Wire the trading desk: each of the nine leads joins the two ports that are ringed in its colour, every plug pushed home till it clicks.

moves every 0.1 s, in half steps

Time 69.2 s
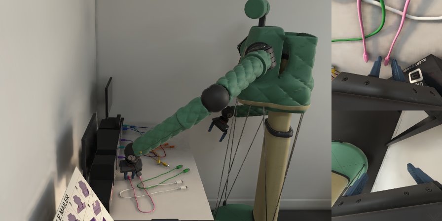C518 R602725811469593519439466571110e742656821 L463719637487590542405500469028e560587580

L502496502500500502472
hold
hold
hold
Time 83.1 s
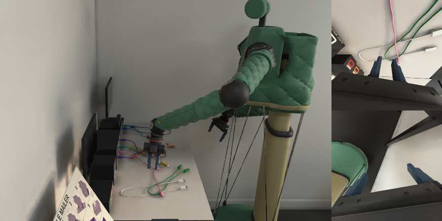C518 R602725811469593519439466571110e742656821 L496697620493594466598501482028e577579569

L555504396502450500500e560484471
L555510398502450498500
L550516404502454500500
L539530428502466500500
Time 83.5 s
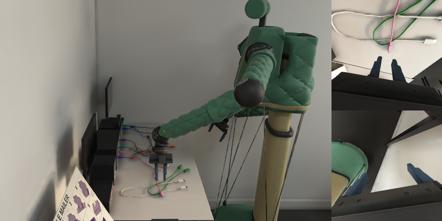C518 R602725811469593519439466571110e742657821 L507701598505594467598501517028e589576563

L521542462500482500500
L505536493
L502518502
L502500502500500500500
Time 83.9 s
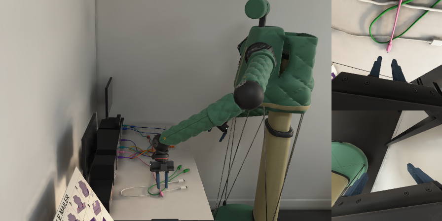C518 R602725811469593519439466571110e742657821 L508708595507594468598500522028e589578563

hold
hold
hold
L500516502
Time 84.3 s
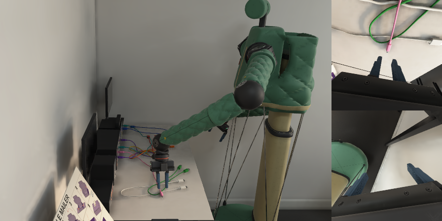C518 R602725811469593519439465571110e742657821 L508708595507594468597500522028e590578563

L500536502500498500500
L499544504
L501540506500498500500e470516514
L498524518e474514513
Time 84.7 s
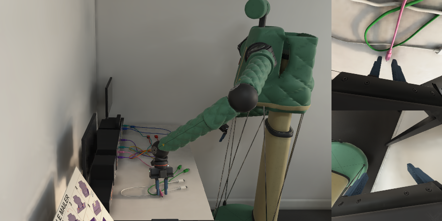C518 R602725811469593519439466571110e742657821 L508718596508594468597500524028e585582565

L494508530e478512511
L499500522
hold
L502496502
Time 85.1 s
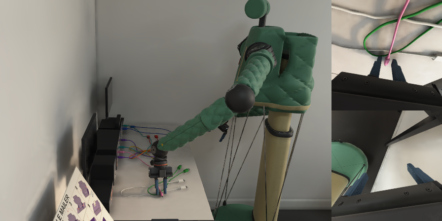C518 R602725811469593519439466571110e742656821 L507718600508594468597500524028e582583567

hold
hold
hold
L502496502500498500472
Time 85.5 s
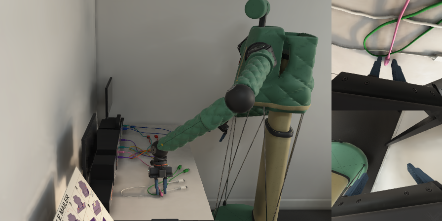C518 R602725811469593519439466571110e742656821 L507719600508595468597500524028e582583567

hold
hold
hold
L502492500
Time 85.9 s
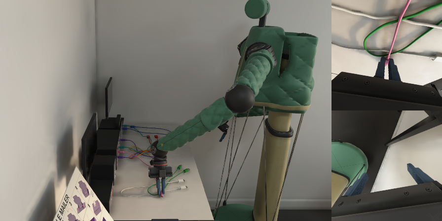C518 R602725811469593519439466571110e742656821 L507718600508595468597500525011e582583567

L502472502
L502448502
L502432502
L504424501
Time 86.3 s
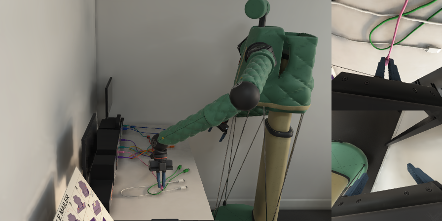C518 R602725811469593519439466571110e742656821 L507707600508595468597500525011e586579564

L502432502
L500444500
L502470500
hold
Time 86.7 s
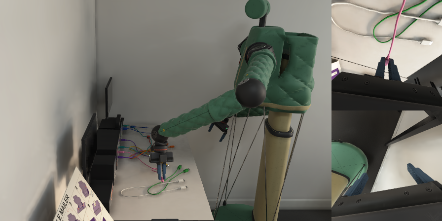C518 R602725811469593519439466571110e742656821 L507698600508595469597500525011e591576562

hold
hold
L496474520498506502500
L489450541498514502500
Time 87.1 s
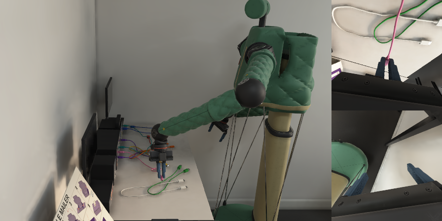C518 R602725810469593519439466571110e742656821 L506695602507594467598501521011e591576562

L480428562498520500500e481488506
L477418572498522498500
L472410579498524500500
L472412581498526500500
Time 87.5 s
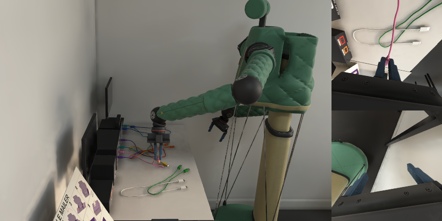C518 R602725811469593519439466571110e742657821 L500678618501594466600500504011e587573563

L472414581498526500500
L474416581498526500500
L471416583498526500500e455490519
L469422587498528500500e447488524
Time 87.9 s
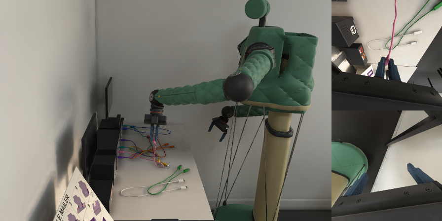C518 R602725811469593519439466571110e742657821 L494661635494593465599500484011e579571566

L468424593498530500500e442488527
L466430596498530500500e438490530
L466438596498530502500e435494536
L465444602498532502500e428492543
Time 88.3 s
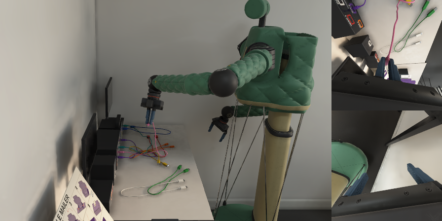C518 R602725811469593519439466571110e742657821 L486647656486593466592500462011e565569574

L465454604498534502500e425492549
L462462610498536502500e423496555
L462474612498536502500e422500561
L459484614500536502500e423500565
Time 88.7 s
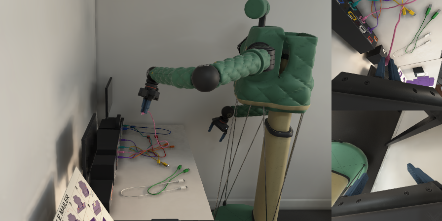C518 R602725811469593519439466571110e742656821 L477640680476592469579500439011e549568585

L459496616500538502500e425504569
L459506616498538502500e426508573
L462518612498536502500e432510572
L464528610499536504500e438514573
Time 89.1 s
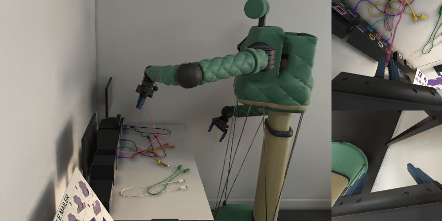C518 R602725811469593519439466571110e742656821 L468643704468591476559499419011e532569601

L464540606499534504500e445524572
L465550604500534502500e448532574
L465560600500532502500e452534577
L466564596501532504500e458534573
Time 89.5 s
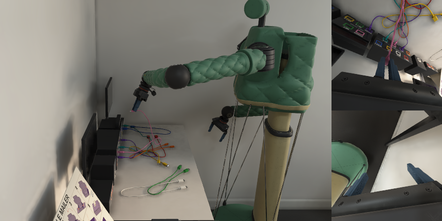C518 R602725811469593519439466571110e742656821 L459655726461591484538500407011e521574618

L468566593501530504500e462536574
L470570591500530502500e466542574
L471568587500528502500e470542575
L473570583502526502500e475542573
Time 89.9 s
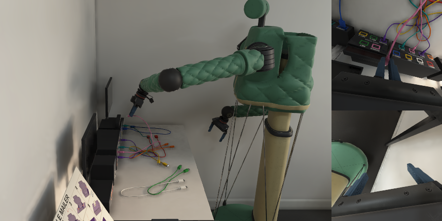C518 R602725811469593519439466571110e742656821 L452671746458590493516500401011e513582634

L477558568502522502500e480534562
L486540547500516502500
L493518521
hold
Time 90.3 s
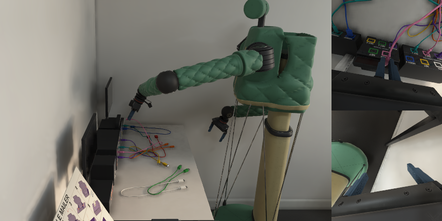C518 R602725811469593518439466571110e743656821 L449679755456590497507500400011e510587643

L502498498
hold
hold
hold
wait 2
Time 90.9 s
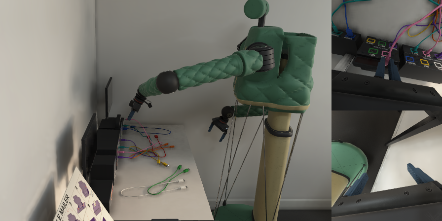C518 R602725811469593518439466571110e742656821 L449679754456590497507500400011e510588643

L504496499
hold
hold
hold
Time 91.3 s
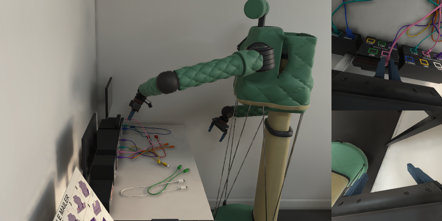C518 R602725811469593518439466571110e743656821 L449679754456590497507500400011e511588643

L498524500
L496554499500502500500
L494572499e501538522
L490568501e501534524
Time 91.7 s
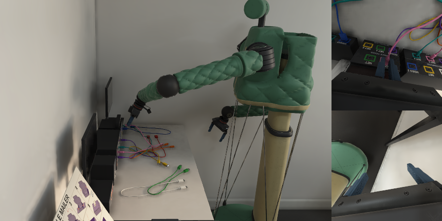C518 R602725811469593518439466571110e742656821 L448691754456590497506500400011e511593645

L482552500e501528520
L476526497
L476506499
L482498500
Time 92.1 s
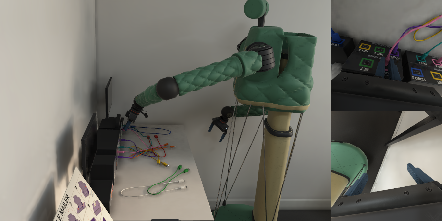C518 R602725811469593518439466571110e742656821 L443697754457590497506500400011e511597648

L482496498
L476498497
L476500497
L474500497
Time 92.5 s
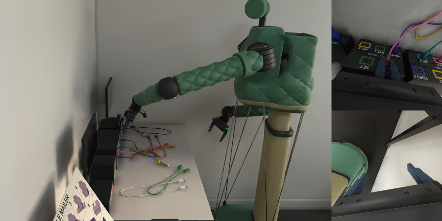C518 R602725811469593518439466571110e742656821 L441696754458590497506500400011e511597650

hold
hold
L490498499
L498498500
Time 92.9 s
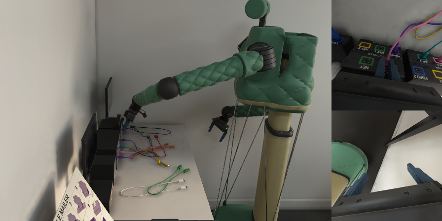C518 R602725811469593518439466571110e742657821 L441696754458591497506500400011e511597650

L500498500e500498498
Le498496504
hold
hold
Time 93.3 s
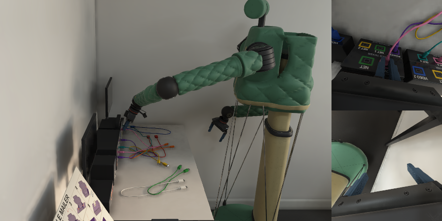C518 R602725811469593518439466571110e742656821 L441696754457590497506500400011e511596649

L500498500500500502517
hold
hold
hold
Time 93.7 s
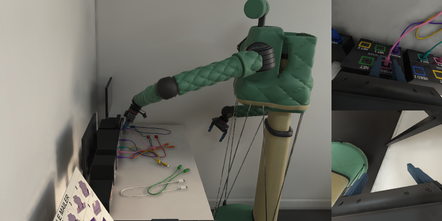C518 R602725811469593518439466571110e742656821 L441697754456590497506500400028e511596649

L504492499
L518470500
L534446502500502500500
L552430503500512500500e502464466
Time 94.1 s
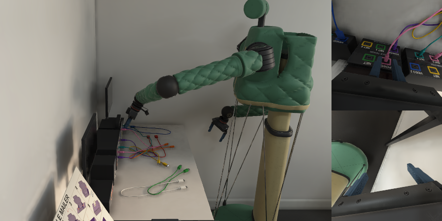C518 R602725811469593518439466571110e743656821 L446689754456590498505500400028e511594647

L564430500500526500500e506456454
L567460494500546500500e513466447
L564494492500562500500e519478444
L564512492500570498500e521482446
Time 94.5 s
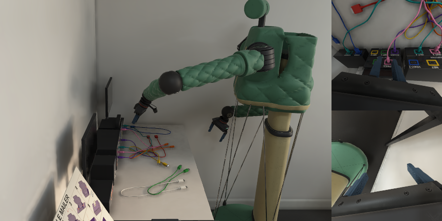C518 R602725811469593518439466571110e743656821 L460683753458590514468500405028e514586635

L564512492500570498500e518476452
L565512492500570500500e515474460
L567512492500570500500e512470465
L565512494500570500500e507464475
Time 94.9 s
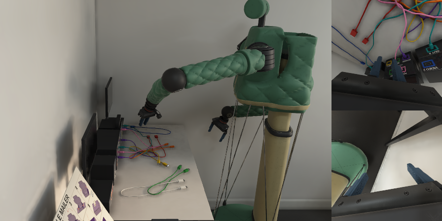C518 R602725811469593519439466571110e742656821 L473686751471590533425500434028e517580625

L565514492500570500500e499458490
L565514492500572500500
L565514492500570498500
L563514494500568498500
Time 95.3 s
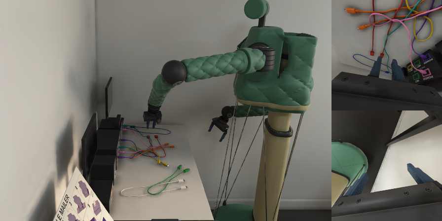C518 R602725811469593519439466571110e742657821 L487690749492590544402500481028e517571624

L565516494500568500500
L563516494500566500500e499514504
L564516492498566500500e512546487
L564514492500568500500e511550489
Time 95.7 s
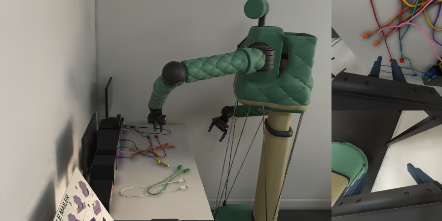C518 R602725811469593518439466571110e742656821 L500694747513590542405500530028e517573623

L566514490500570500500e501532504
L564512492500570500500e494524517
L565514492500570500500e491524523
L564520492500570500500e488524529
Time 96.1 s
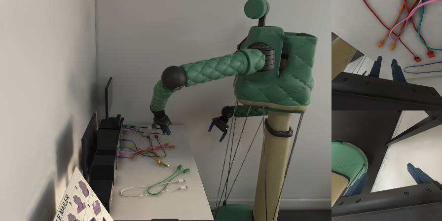C518 R602725811469593519439466571110e742656821 L514698745533590530433500574028e517578625

L562530492500568500500e485526536
L543542493500548500500e487532537
L521550497500524500500e492534529
L510538499
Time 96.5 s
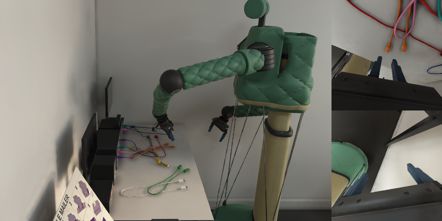C518 R602725811469593518439466571110e742656821 L522707743541589519458500591028e515584632

L506514501
hold
hold
hold
L500498502
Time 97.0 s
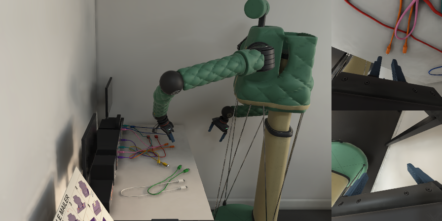C518 R602725811469593519439466571110e742656821 L522708743541589519458500591028e515585632

L500506502
L502526502498502502500
L502544502
L502548502500500502500
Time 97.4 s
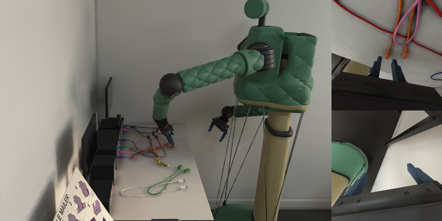C518 R602725811469593518439466571110e742656821 L522715743540590518458501591028e515589634

L502540502e498524518
L504518501e497510512
hold
L502498500
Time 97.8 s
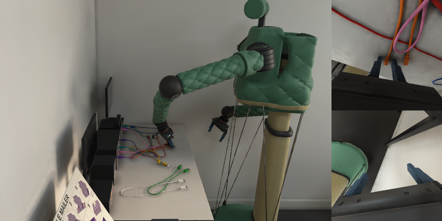C518 R602725811469593518439466571110e742656821 L522719743540590518458500591028e514592636

hold
hold
L502498500500500500472
hold
hold
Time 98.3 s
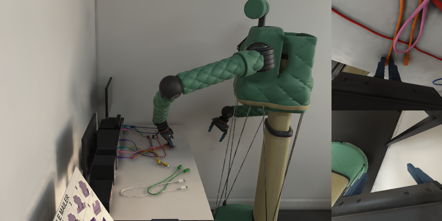C518 R602725811469593518439466571110e742656821 L522719744540590518458500591011e514592636

hold
L502494500
L500472500
L500444502500498500500
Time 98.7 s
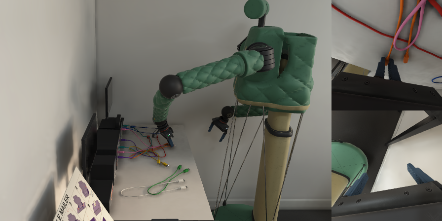C518 R602725811469593518439466571110e742656821 L521716743539590518458500591011e515591635

L494416501500484500500e504452470
L484400498500470498500e509442457
L474400497500452498500e519444442
L466408496502440496500e526450439
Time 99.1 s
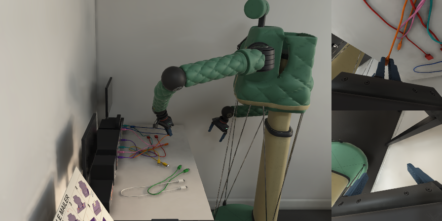C518 R602725811469593518439466571110e742656821 L518698743535590526439500579011e517579626

L460410495504434497500
L460414495502432498500
L460416495502432498500
L458414495504432499500e528450457
